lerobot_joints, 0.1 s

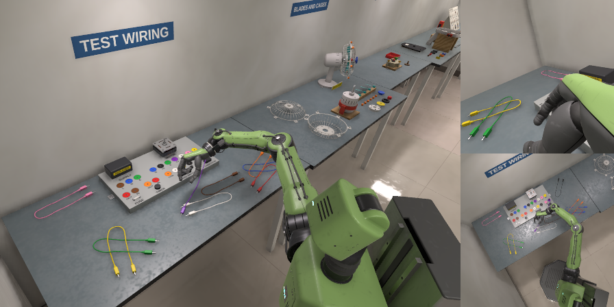R joints -27 97 63 63 135, 460 -508 126, 11 75 -65, 99 -3 13, 14, tips 15 27 124, 15 68 125, 6 43 74, -10 40 66. Torso joints 495. Base. Camera 311 390 957, -1 -80 -61, -100 -5 9
{"j1.pos": -27.4, "j2.pos": 97.0, "j3.pos": 62.8, "j4.pos": 63.1, "j5.pos": 134.8, "grip.pos": 14, "thumb_x.pos": 15.2, "thumb_y.pos": 26.6, "thumb_z.pos": 124.5, "index_x.pos": 15.3, "index_y.pos": 67.8, "index_z.pos": 125.2, "middle_x.pos": 5.8, "middle_y.pos": 43.2, "middle_z.pos": 74.0, "ring_x.pos": -10.0, "ring_y.pos": 39.9, "ring_z.pos": 65.7, "t1.pos": 494.8, "forward.pos": 0.0, "left.pos": 0.0, "turn_left.pos": 0.0}

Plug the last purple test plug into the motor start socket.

{"j1.pos": -31.7, "j2.pos": 95.8, "j3.pos": 64.9, "j4.pos": 58.0, "j5.pos": 134.4, "grip.pos": 15, "thumb_x.pos": 15.2, "thumb_y.pos": 26.1, "thumb_z.pos": 124.3, "index_x.pos": 15.1, "index_y.pos": 68.2, "index_z.pos": 125.1, "middle_x.pos": 5.7, "middle_y.pos": 43.3, "middle_z.pos": 74.3, "ring_x.pos": -10.0, "ring_y.pos": 40.3, "ring_z.pos": 65.5, "t1.pos": 494.9, "forward.pos": 0.1, "left.pos": 0.0, "turn_left.pos": 0.0}
